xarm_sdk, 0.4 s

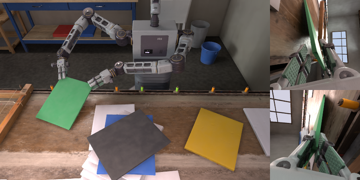R 385 -677 108, 95 20 -25, -28 10 -95, 10. L 459 -445 109, 51 -82 -24, 29 -10 95, 34. Camera 1432 -109 1000, -72 -3 -69, -3 100 -1
right.set_servo_cartesian([385.0, -677.3, 108.2, -104.9, 8.9, -80.2])
right.set_gripper_position(79)
left.set_servo_cartesian([459.0, -445.1, 108.8, 104.4, 10.9, 34.6])
left.set_gripper_position(256)

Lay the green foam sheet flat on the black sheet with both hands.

right.set_servo_cartesian([385.1, -677.1, 108.3, -105.0, 8.9, -80.2])
right.set_gripper_position(39)
left.set_servo_cartesian([467.0, -457.9, 105.3, 104.6, 10.8, 34.7])
left.set_gripper_position(156)
